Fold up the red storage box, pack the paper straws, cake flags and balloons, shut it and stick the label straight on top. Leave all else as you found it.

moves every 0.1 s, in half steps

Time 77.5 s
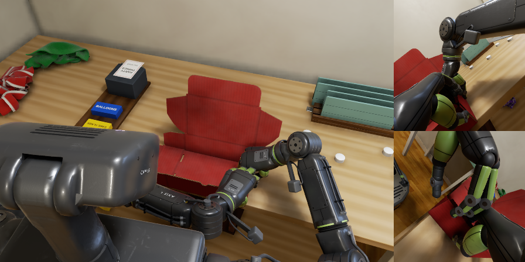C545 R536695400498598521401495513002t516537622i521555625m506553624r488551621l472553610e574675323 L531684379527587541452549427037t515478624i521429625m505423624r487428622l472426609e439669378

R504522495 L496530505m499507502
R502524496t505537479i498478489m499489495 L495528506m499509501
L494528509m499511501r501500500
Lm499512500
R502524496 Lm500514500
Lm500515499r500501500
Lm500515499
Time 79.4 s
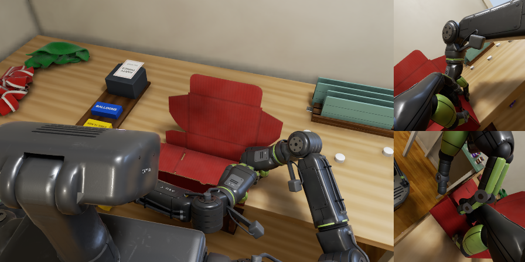C545 R536695400498598520401495513002t517538622i521557625m506554625r488551621l472553610e574675323 L531680380526588539451547426031t515478624i521429625m504434624r488430621l472426609e440667379

Lm500494501r500495501
L496502501500502500500r499495501
L494508502500506500500m500499500r499495501
L492514503r499495501
L494518505498504501500
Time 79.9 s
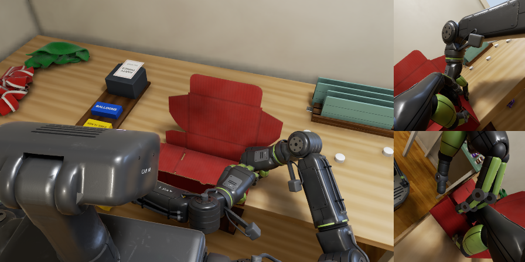C545 R536695400498598520401495513002t517538622i521557625m506554625r488551621l472553610e574675323 L530681380527588539449547428034t515478624i521429625m504428625r488427622l472426609e439668380

L496520505
Rt503535480i498476487m499487493 L497518502
R502510496 L497522502r499497500
R502514496 L498526504
R502516496 L499530506r500499500
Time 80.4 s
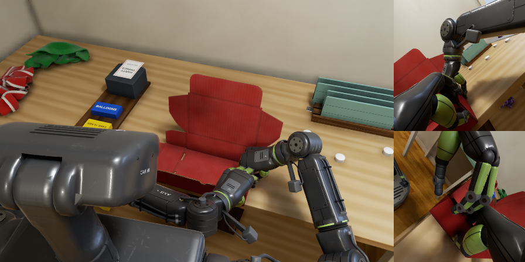C545 R536695399498598521401495513002t516538622i522557625m505554625r488551621l472553610e574675323 L530683379528587540449549429036t515478624i521429625m504424624r487425622l472426609e437669380

R502520496 L498534507m500505501
R502522496 L496534508m500507501r501500500
R502524496 L496532508m499509501r500501499
Rt505535480i498477489m500488494 Lm499511501
Lm499512501r500501500
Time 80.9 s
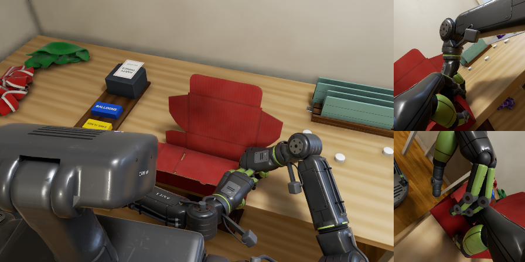C545 R536695399498598522401495513002t516538622i521557625m505554625r488551621l472553610e574675323 L530685379530586541449551430038t515478624i521429625m504421625r487426621l472426609e437670379

Lm499514501r500501500
Lm500515500
Lm500516500
Lm500517499
L496532511m500518499
R503520498 L496524511m500519498
R503518498 L494514509m500519498
R502514499 L494500509m500519497e501492504
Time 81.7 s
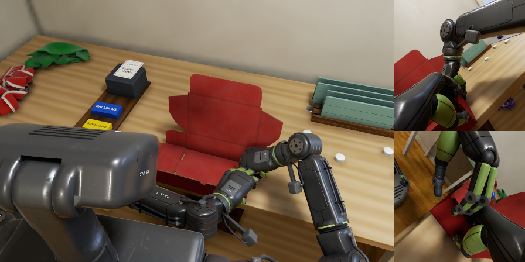C545 R536695399498598522401495512002t516538622i520557625m504554625r488552621l472553610e574675323 L530684379529586541449550430036t515478624i521429625m504424627r487428621l472426609e437670379

R502512499 L493490508m500519496e503488508
R502510496 L494482505m499518494
R502506496 L492476503m499514494r500497501
Ri499475487 L494480502m499508495r500496501
Lm500492501r500495501
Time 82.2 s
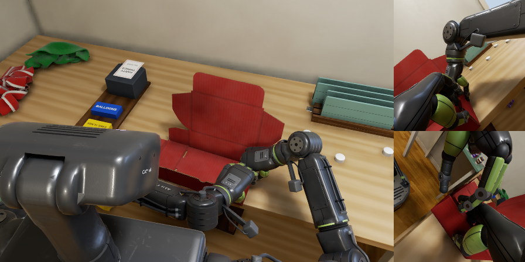C545 R536695399498598520401495512002t517539622i520558625m504554625r488551621l472553610e574675323 L530680380527588538448547428027t515478624i521429625m504443622r488429621l472426609e438667381

Lm500487503r500496501
Lm500487503
R500508497500500497500 Lr500497501
R500506497497502490500
R498506497498504484500 Lr500497500
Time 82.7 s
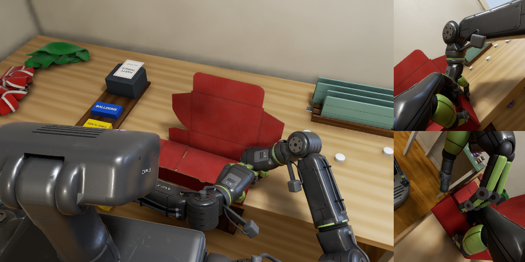C545 R536695399500598520401498513002t517539622i521558625m504554625r488551621l472553610e575674324 L530680380527588538449547428034t515478624i521429625m504429625r488427622l472426609e438667381

R499506496498502491500
R500506497500498503500
R502508496502496516500
R504508495504496522500
hold
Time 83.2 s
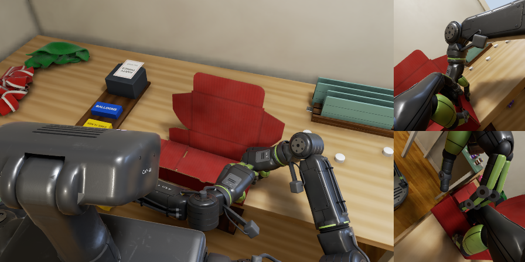C545 R536695399494598521401491512002t517539622i521557625m504554625r488551621l472553610e574675322 L530680380527588538448547428034t515478624i521429625m504428625r488426622l472426609e438667381

R500506497498498501500 Lr499500500
R498506497498502487500t503534480i498475488
R496506498496506478500 Lr500501500
R498506497497504482500 Lm501499500
hold
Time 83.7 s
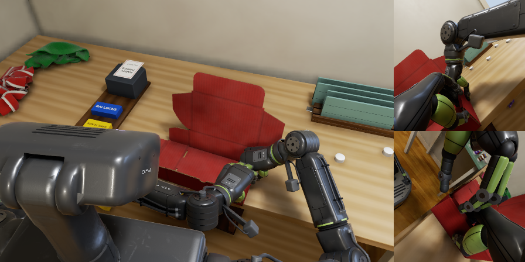C545 R536695399503598520401500514002t517539622i521558625m504554625r488550621l472553610e575674324 L530679380527588538449547428034t515478624i521429625m504428625r487428622l472426609e438667381

R502508496500498507500 Lr500499500
R502508496502496519500 L500500500
R502508496502496519500
R502508496501496512500 Lm499500500r500499500
R499508496499500498500
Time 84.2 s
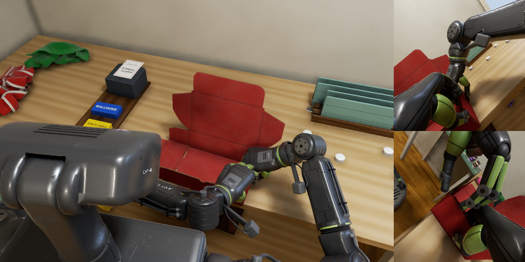C545 R536695399491597522401489511002t517539621i521558625m504554625r488551621l472553610e575675322 L530680380527589538448547428035t515478624i521429625m505428625r487427622l472426609e438667381

R498506497496502488500 Lm499500500r500501500
R498506497496502488500 Lr500501500
Rt502534480i498474487m501487493
hold
hold
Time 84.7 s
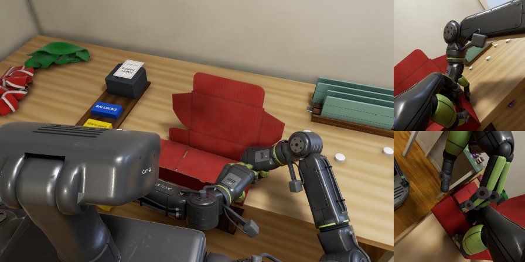C545 R536695399497598520401495512002t517539621i521558625m505554625r488551621l472553610e575675323 L530680380527588538449547428034t515478624i521429625m504429625r487428622l472426609e438667381

L496504501500506500500r500499500
L494510502500510500500
L494516502500508500500m501499500
L497520502r500498500
L498518501r500497501
